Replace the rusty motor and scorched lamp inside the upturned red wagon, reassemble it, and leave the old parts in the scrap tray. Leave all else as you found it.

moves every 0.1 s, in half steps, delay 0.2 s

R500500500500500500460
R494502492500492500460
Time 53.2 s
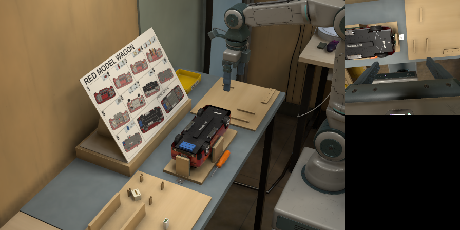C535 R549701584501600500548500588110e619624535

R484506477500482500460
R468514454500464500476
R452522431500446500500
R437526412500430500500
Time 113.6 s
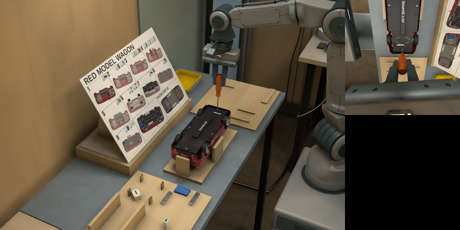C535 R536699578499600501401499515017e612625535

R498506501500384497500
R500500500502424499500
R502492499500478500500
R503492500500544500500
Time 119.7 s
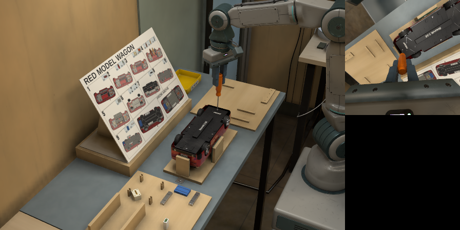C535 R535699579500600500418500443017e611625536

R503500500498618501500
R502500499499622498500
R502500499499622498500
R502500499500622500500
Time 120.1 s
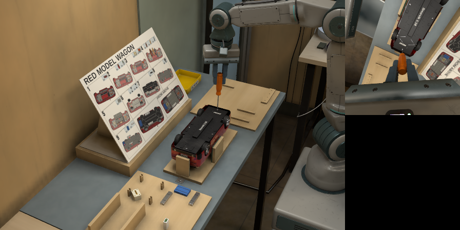C535 R536698579500600500401500516017e612625536

R502498499500622500500
R502498499498624501500
R502500499498624501500
R502500499497622500500
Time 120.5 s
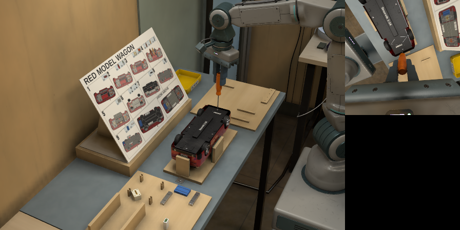C535 R536698578500600500451500587017e612625536

R499500498499622498500
R499502498499622498500
R499500498500624500500
R499500498498624501500
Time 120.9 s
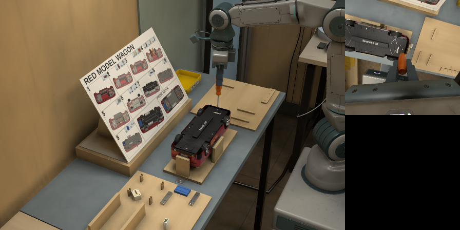C535 R536698578501600500538500593017e612625536

R497500500498622501500
R499500498500622500500
R497500500500622500500
R497500500498622501500
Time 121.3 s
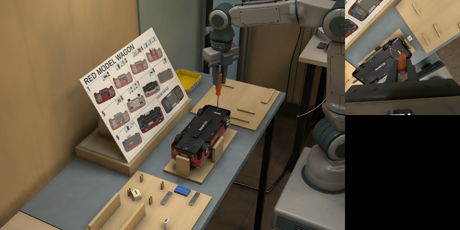C535 R536698578500600500596500528017e612625536

R498498501498624501500
R498498501500624500500
R498500501500622500500
R500502503498622501500e494500492
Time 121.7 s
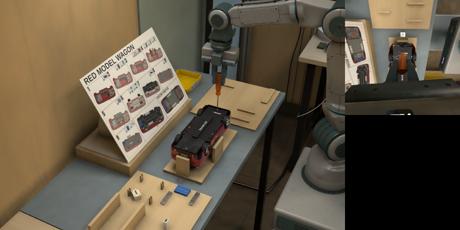C535 R535698578500600500582500442017e611625536

R500502503498624501500
R498502501500622500500
R500506503500578500500
R501508502500520500500
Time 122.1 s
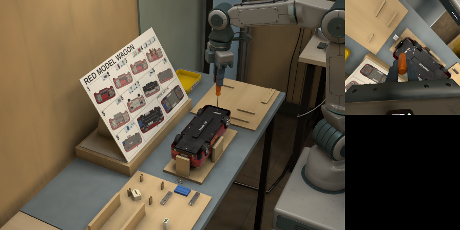C535 R535699578500600500508500400017e610625534

R502508499500456500500
R500508497502404499500
R502510499502380499500
R502510499502376499500
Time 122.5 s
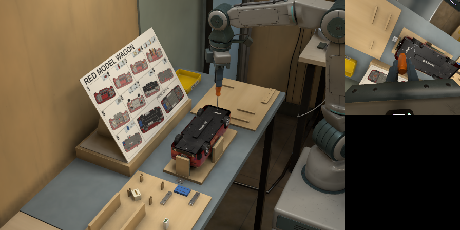C535 R535699578499600500529500404017e611625535

R502508499502374499500
R502508499502374499500
R502508499502374499500
R502510499502374499500
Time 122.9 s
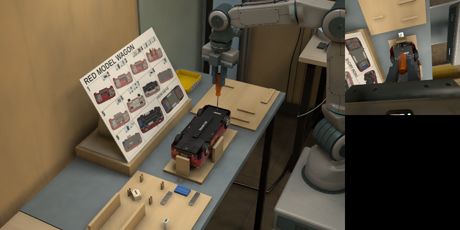C535 R535699578500600500588500453017e611625535

R503510500502374499500
R501510502500374500500
R501508502500376500500
R500508500502376499500
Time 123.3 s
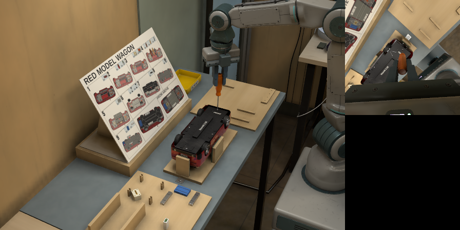C535 R536699578500600500587500550017e612625536

R500508500503374500500
R501508502500374500500
R500508503500374500500
R498508501500374500500
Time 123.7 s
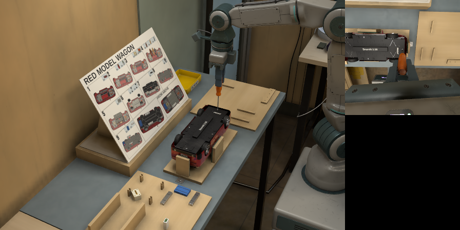C535 R536699578500600500516500599017e612625536

R500508500502374499500
R498508501500374500500
R497508500500374500500
R497508500500374500500
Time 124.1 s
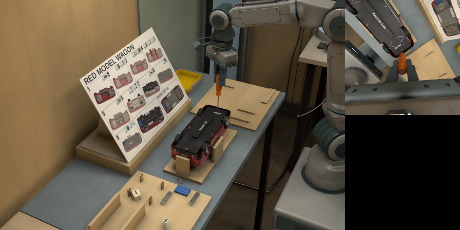C535 R536699579500600500432500574017e612625536

R499508498500374500500
R499508498500374500500
R499508498500376500500
R497508497500384497500
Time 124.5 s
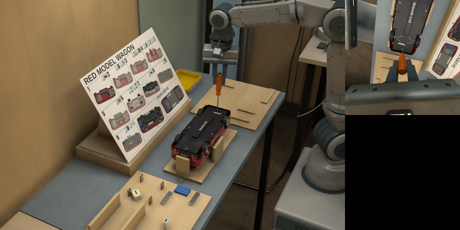C535 R536699579500600500400499504017e612625536

R499502498500424497500
R502496499499476498500
R502494499498542501500
R502496499498594501500
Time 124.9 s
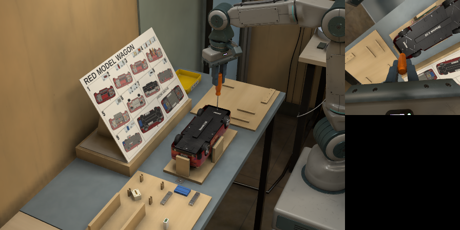C535 R535698579500600500418500443017e611625536

R502498499500618500500
R503500500499622498500
R503500500499622498500
R502500499498622501500
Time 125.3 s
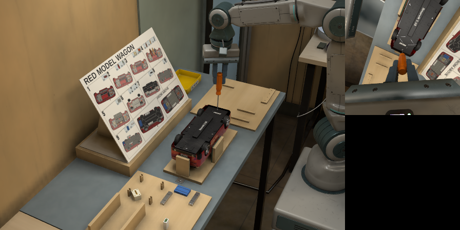C535 R536698578500600500401500516017e612625536

R502500499500622500500
R502500499500622500500
R500500497500624500500
R500500497498624501500
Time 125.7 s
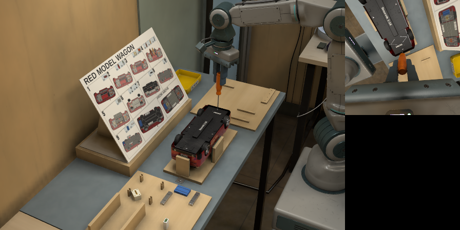C535 R536698578500600500451500587017e612625536

R500500497498622501500
R499500498497622500500
R499500498497622500500
R499500498500624500500
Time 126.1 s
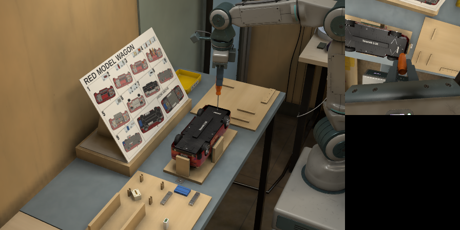C535 R536698578500600500538500593017e613625536

R497500500500624500500
R497500500498622501500
R498500501498622501500
R498498501500622500500
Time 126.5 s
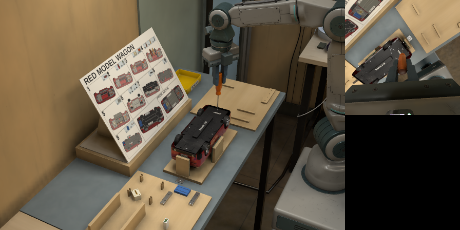C535 R536698578500600500596500528017e612625536

R498498501500622500500e494502492
R498500501498624501500
R497500500498634501500
R500500503500630500500
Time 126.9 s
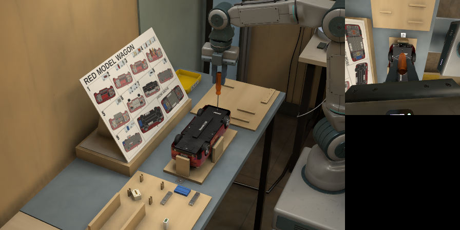C535 R535698578500600500591500458017e612625536

R500502503500624500500
R501502502500614500500
R500502500498572501500
R500500500500528500500
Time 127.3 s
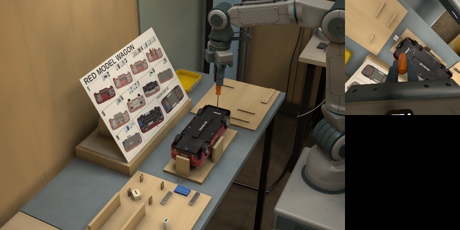C535 R535698578500600500508500400017e611625535

R500500500
R500500500500500500500
hold
R501504502
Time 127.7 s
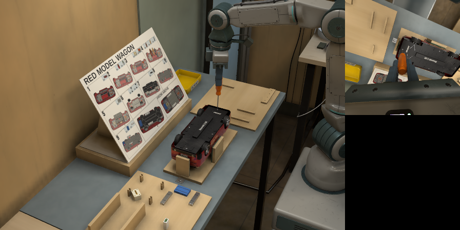C535 R535698578500600500496500400017e611625535

R501508502500492500500
R501508502500450500500
R500506500500406500500
R502506499502382499500
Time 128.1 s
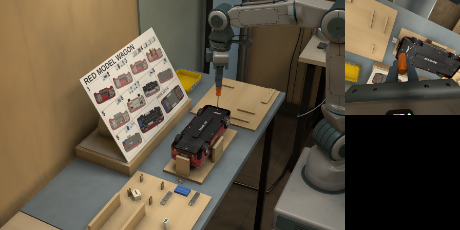C535 R535699578500600500510500400017e611625535

R500506497502376499500
R502506499502376499500
R502506499500376500500
R502506499502376499500
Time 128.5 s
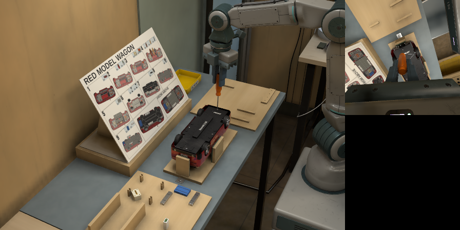C535 R535699578500600500582500443017e611625535

R502506499502376499500
R502506499502376499500
R503506500500376500500
R503506500500376500500
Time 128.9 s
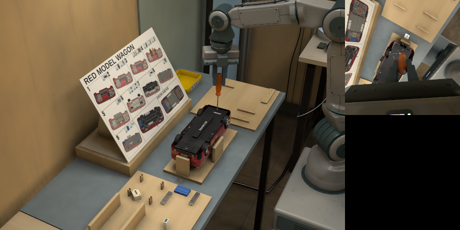C535 R536699578500600500596500529017e612625536

R503506500502376499500
R503506500502374499500
R503506500500374497500
R501506502500376497500
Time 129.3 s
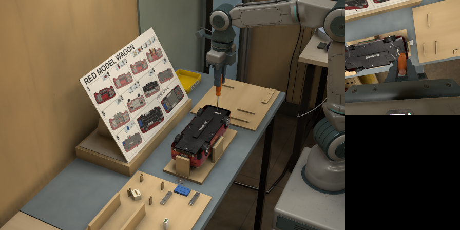C535 R536699578499600500537500593017e613625536

R501506502500376497500
R501506502502376499500
R501506502502376499500
R501506502502376499500
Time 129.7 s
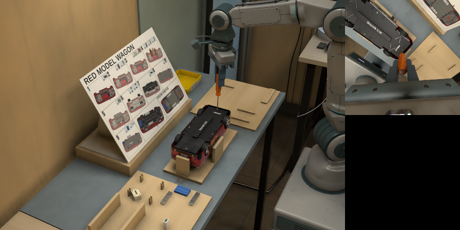C535 R536699578500600500450500587017e612625536

R501506502502376499500
R501506502502376499500
R498506501502376499500
R498506501500376497500
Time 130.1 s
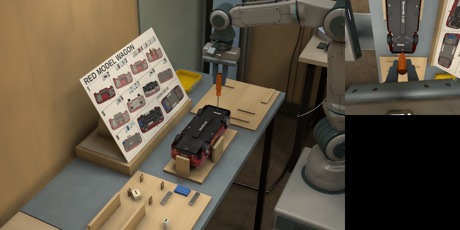C535 R536699579499600500403499526017e612625536

R498504501502384499500
R500498500502424499500
R501492502500478500500
R503492500500544500500
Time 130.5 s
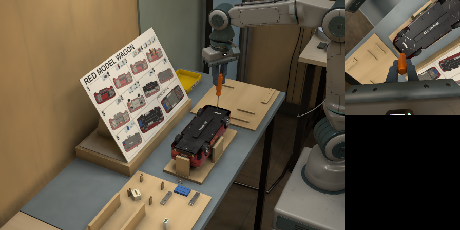C535 R536699579500600500418500443017e612625536

R503496500500594500500
R502498499500618500500
R502500499497622500500
R502500499498622501500
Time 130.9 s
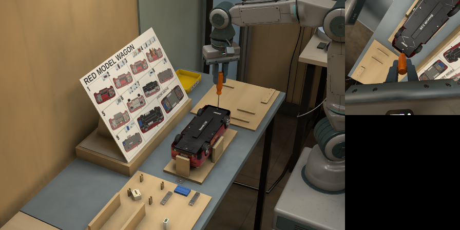C535 R536698579500600500401500483017e612625536

R502500499500622500500
R502500499499622498500
R502500499497624500500
R499500498498624501500
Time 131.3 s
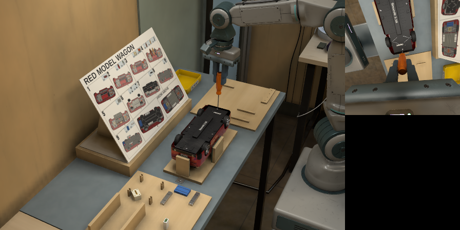C535 R536698578500600500425500566017e613625536

R500500497500622500500
R500500497499622498500
R499500498497622500500
R497500500498622501500
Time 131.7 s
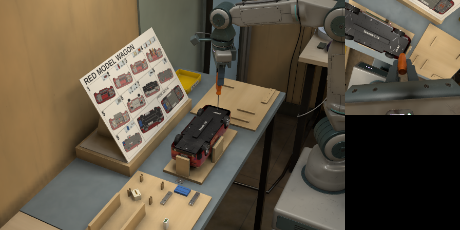C535 R536698578500600500505500600017e613625536

R497500500500624500500
R499500498500624500500
R497500500500622500500
R498498501498622501500
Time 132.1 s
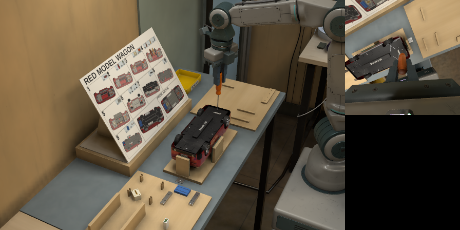C535 R536698578500600500581500558017e612625536

R498500501498624501500e494500492
R498500501498624501500
R497500500500636500500
R498500501500632500500
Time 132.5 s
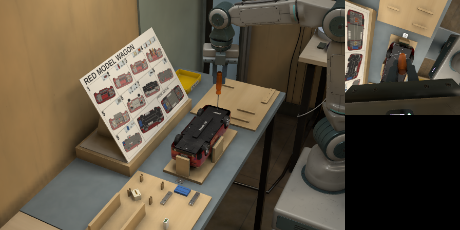C535 R535698578500600500594500466017e612625535

R501500504500624500500
R501500502498624501500
R501502502498614501500
R501506502500572500500
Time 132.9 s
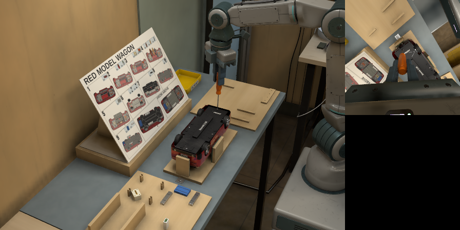C535 R535698578500600500528500404017e611625535

R500510500500520500500
R499508498500456500500
R499508498500404500500
R497508497500380500500
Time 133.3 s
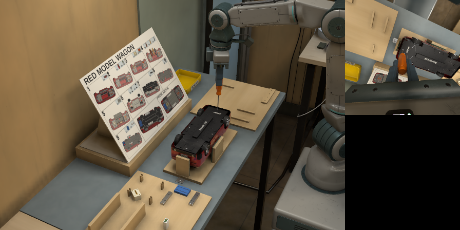C535 R536698579500600500509500400017e611625535

R499508496500376500500
R500508497500374500500
R500508497499374498500
R502508496500374497500
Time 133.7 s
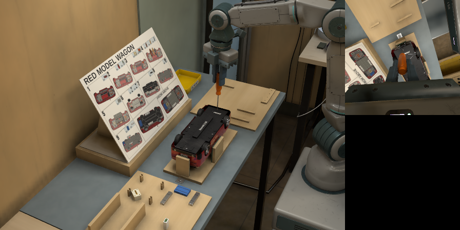C535 R535698578499600501582501443017e612625535

R502508496500374497500
R503508497499374498500
R504508499499376498500
R504508499500376497500
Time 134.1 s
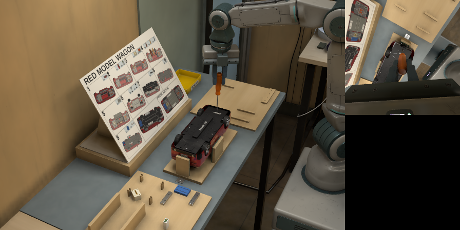C535 R535698578499600501596501529017e612625536

R504508499500374497500
R504508499500374497500
R504508502500374497500
R504508502502374496500
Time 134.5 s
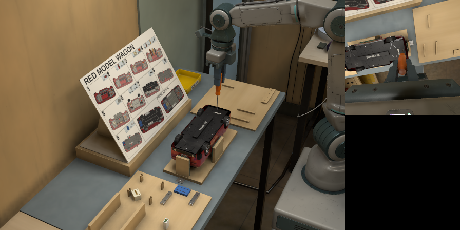C535 R536698578499600500537501593017e613625536

R504508502502376496500
R503508503503376497500
R503508503503374497500
R500508503503374497500
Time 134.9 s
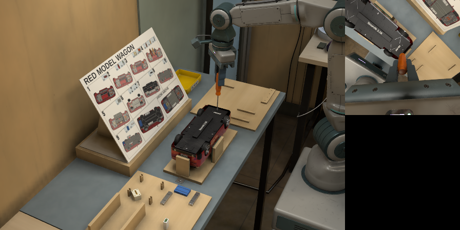C535 R536698578499600499451500587017e613625536

R500508503503374497500
R500508503503374497500
R500508503502376499500
R500508503502376499500
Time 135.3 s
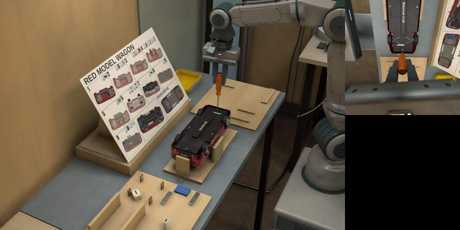C535 R536698578500600500401500515017e612625536

R498508501502382499500
R498508501503424500500
R498508501503470500500
hold
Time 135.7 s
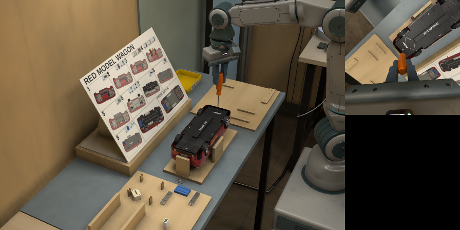C535 R536698579500600500418500443017e612625536

hold
R498500501
R498494501500506500500
R498492501500548500500
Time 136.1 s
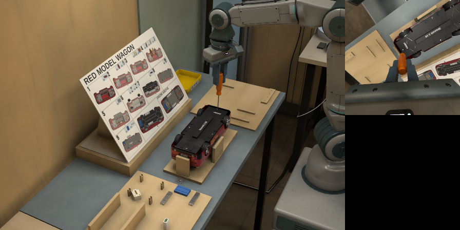C535 R536698579500600500419500441017e612625536

R503494500500594500500
R503500500500618500500
R503500500498622501500
R502500499497622500500
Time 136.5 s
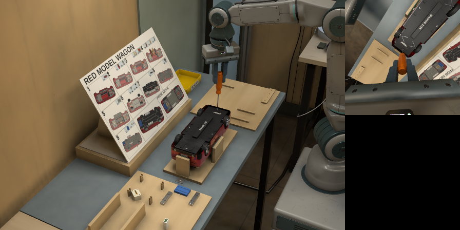C535 R536697579500600500400500494017e612625536

R502500499497622500500
R502500499499622498500
R502500499500624500500
R500500497500624500500
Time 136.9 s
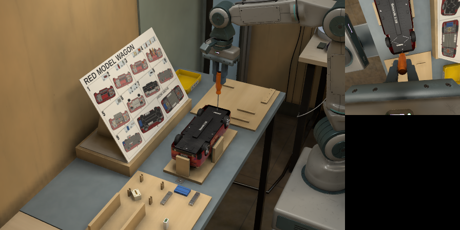C535 R536697579500600500433500574017e612625536

R500500497500622500500
R499500498498622501500
R499502498498614501500
R499506498497574500500
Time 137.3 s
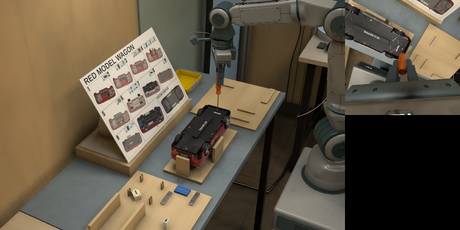C535 R536697578500600500516500599017e613625536

R500510500500520500500
R501508502500456500500
R501506502500404500500
R500506503502380499500
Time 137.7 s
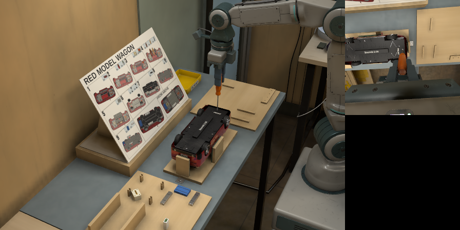C535 R536698578500600500535501594017e613625536

R500506503503376500500
R500506503503376500500
R498506501502374499500
R498506501502374499500
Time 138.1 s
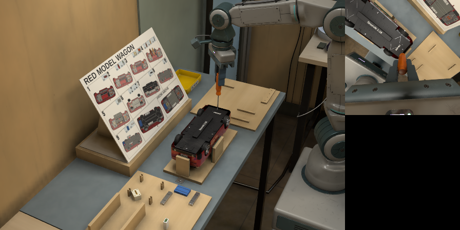C535 R536698578500600500450500587017e612625536

R498506501500376500500
R498506501500376500500
R497506500500374500500
R497504500500374500500
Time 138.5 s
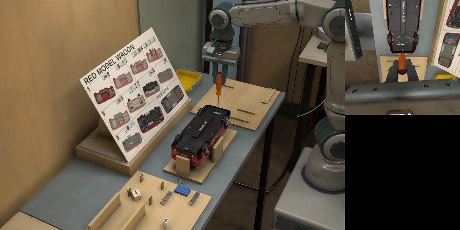C535 R536698579500600500401500516017e612625536

R497504500500382500500
R499504498500424500500
hold
hold
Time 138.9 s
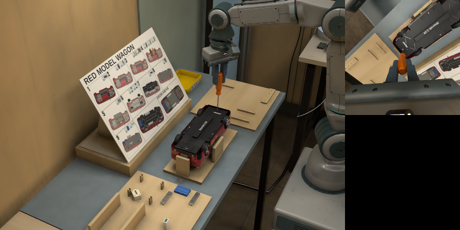C535 R535698579500600500418500443017e612625537

hold
R496498495499520498500
R494494492497546500500
R487494487498576501500
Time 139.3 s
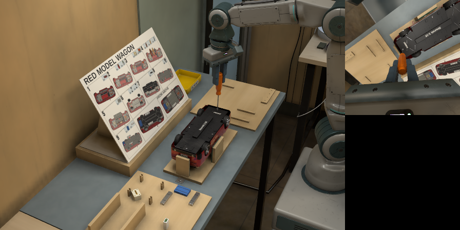C535 R535698579500600500418500443017e612625537

R483496483500600500500
R480498478500612500500
R480500478500614500500
R481500479498614501500
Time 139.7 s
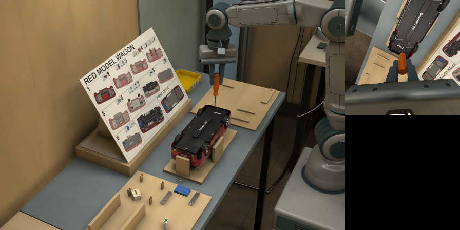C535 R532697576500600500400500499017e611625536

R481500479498614501500
R481500479497614500500
R481500479499614498500
R481500479499614498500
